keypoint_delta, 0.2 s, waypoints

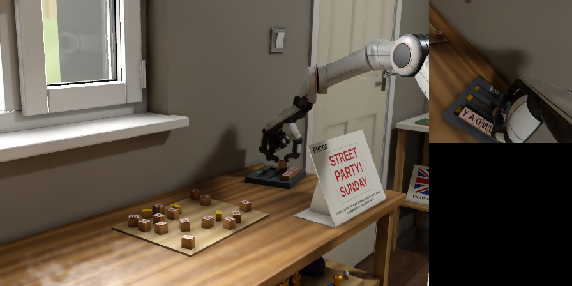R 229 418 1628, 12 99 -8, -88 15 45, 7, tips 25 46 155, 25 85 157, 9 64 89, -14 60 80, -31 59 72. Base. Camera 1218, 0 21 98, 100 -1 0

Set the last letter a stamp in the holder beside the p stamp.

R501511499494502504506500498t501512494i502488494m500499500r500500500l501500500 B500500500
